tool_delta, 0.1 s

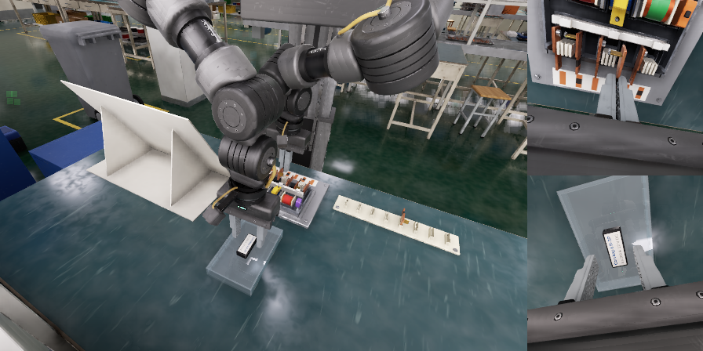R -18 437 342, 0 100 0, -90 0 43, 46. L 75 440 594, 0 100 0, -88 0 47, 2. Base. Camera 502, 2 62 78, 100 -3 0

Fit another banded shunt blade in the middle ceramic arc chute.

L501500513500500500498 B500500500
